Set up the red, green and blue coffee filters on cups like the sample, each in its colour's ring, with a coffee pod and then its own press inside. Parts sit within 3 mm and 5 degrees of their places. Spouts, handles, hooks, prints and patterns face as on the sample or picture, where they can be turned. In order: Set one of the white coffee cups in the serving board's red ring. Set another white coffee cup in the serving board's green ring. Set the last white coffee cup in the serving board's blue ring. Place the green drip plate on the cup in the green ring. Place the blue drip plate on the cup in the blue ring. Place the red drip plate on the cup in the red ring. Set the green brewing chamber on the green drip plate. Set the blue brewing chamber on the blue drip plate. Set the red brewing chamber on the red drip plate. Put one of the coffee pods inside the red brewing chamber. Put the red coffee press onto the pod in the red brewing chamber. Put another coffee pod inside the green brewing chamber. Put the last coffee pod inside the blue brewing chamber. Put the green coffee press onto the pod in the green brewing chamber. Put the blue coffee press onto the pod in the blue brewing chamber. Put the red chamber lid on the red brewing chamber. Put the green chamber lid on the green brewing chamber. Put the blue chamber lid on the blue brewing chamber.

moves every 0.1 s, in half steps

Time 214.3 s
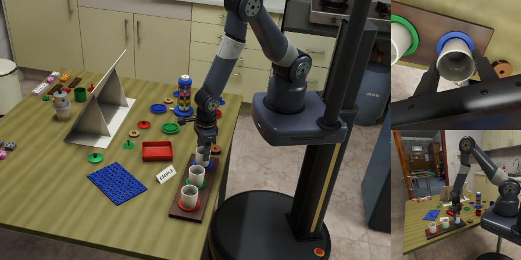C534 R520740562500600500468500595055e543601576

hold
hold
R500498502
hold
R500500502500500500540
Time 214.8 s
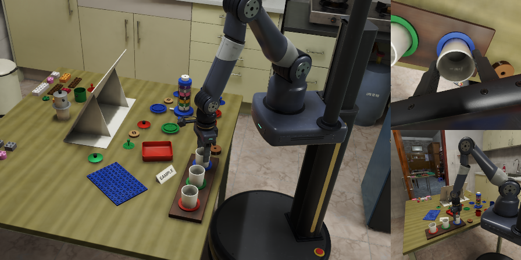C534 R520741562500600500468500595055e542602575

R502498502500500500540
R502498502500500500540
hold
hold
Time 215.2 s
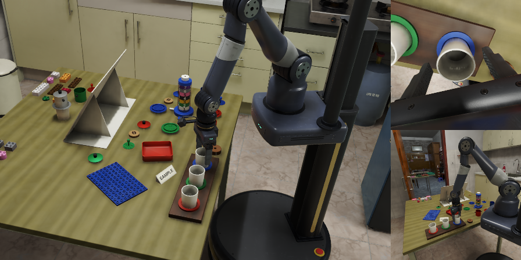C534 R520741562500600500468500595089e542602575

hold
hold
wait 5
R500496502
R500480502
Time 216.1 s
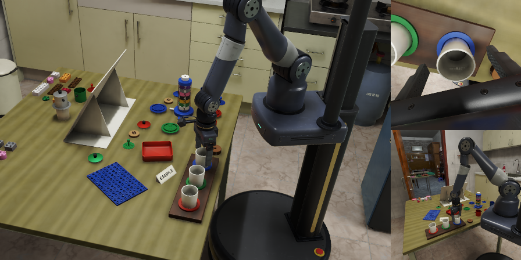C534 R520741562500600500468500595097e542602576

R499460504
R491444523500498500500
R479442545
R466460571500498500500
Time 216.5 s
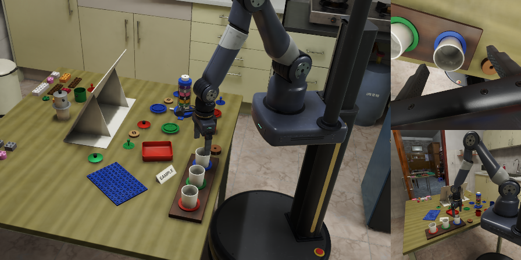C534 R518732565500600500467500594097e548595583

R456482588500496500500
R453496592
R451498595500498500500
R451500595502496500500
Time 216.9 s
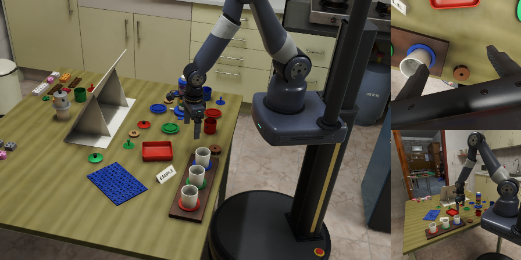C534 R509728583500600499465501594097e544594596

R452500597
R451500595500496502500
R451500595
R455510592502498500500
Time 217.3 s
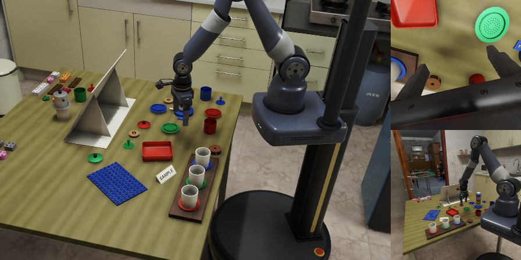C534 R496728607500600499462501593097e539597608

R456524588502496500500
R462552572
R474570551500498502500
R488566527500498502500
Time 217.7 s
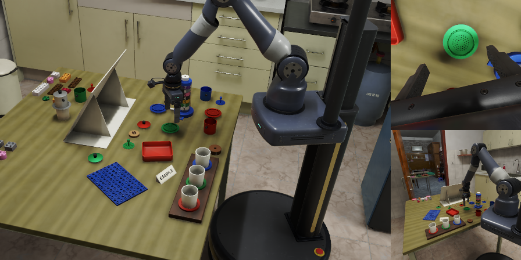C534 R488738623500600499460501592097e529607618

R496548509
R500524502
R502508500
hold
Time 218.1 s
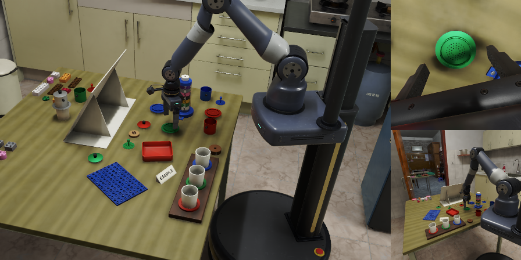C534 R487745624500600500460500592097e526612619

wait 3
R502498500
hold
R502498500
hold
hold
R500512500500498500500
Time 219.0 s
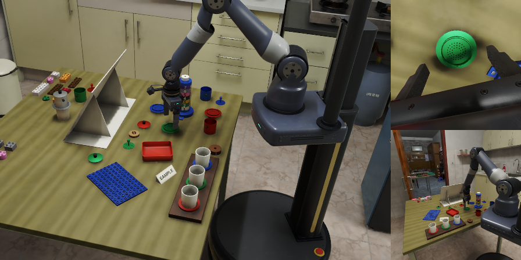C534 R487745624499600500460500592097e526612619

R500526500
R500534500
R500536502
R500530502
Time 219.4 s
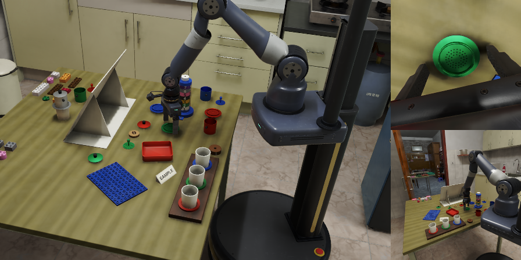C534 R487753624500600500459500591097e522617620

R500520502
R502508500
hold
hold
hold
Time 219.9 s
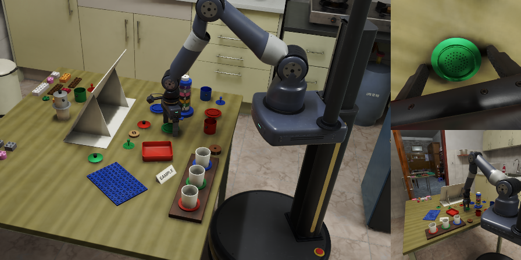C534 R487755624500600500459500591097e520619620

R502500502500500500476
hold
hold
R500498500
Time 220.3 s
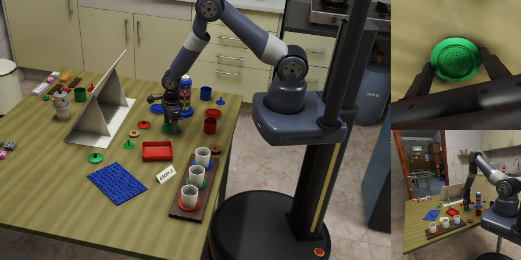C534 R487755624500600500459500591076e520619620

hold
hold
R502488500500500500497
R502468500
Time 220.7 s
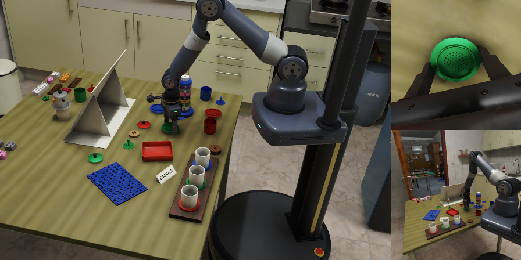C534 R487753624500600500459500591075e521619620

R503442497
R505416493500498500500
R507404478500496500500
R514406460500494500500
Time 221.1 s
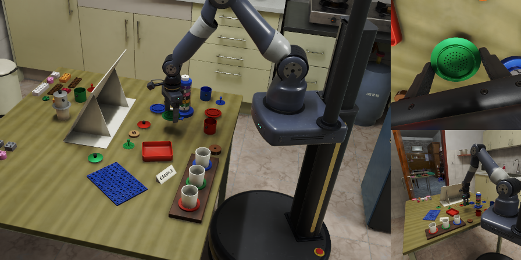C534 R488735620499600500457500590075e530606617

R519420438500494500500
R528444420500496500500
R531468407500496500500
R532484401500496500500
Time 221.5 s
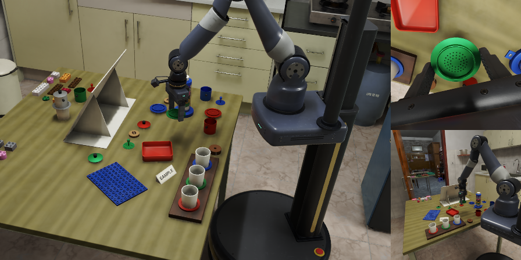C534 R494724602499600500454499589075e540596607

R532496401500494498500
R532500401
R533500399498496500500
R533498399498494500500
